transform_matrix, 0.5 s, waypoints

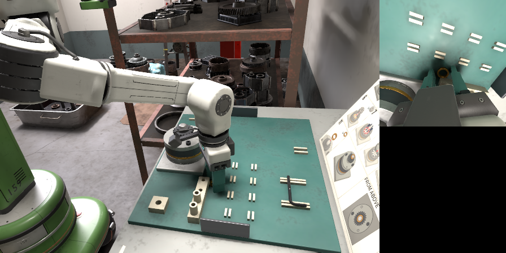R 807 -130 25, 0 0 -100, 43 -90 0, 40. Base. Camera 893 -651 507, -22 83 -52, 97 21 -8
matrix: 0.901 0.434 0.001 0.807 0.434 -0.901 0.002 -0.130 0.001 -0.001 -1.000 0.025; gripper: 0.040
base: 0.000 0.000 0.000

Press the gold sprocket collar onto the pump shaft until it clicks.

matrix: 0.901 0.434 0.001 0.807 0.434 -0.901 0.001 -0.130 0.001 -0.001 -1.000 0.024; gripper: 0.000
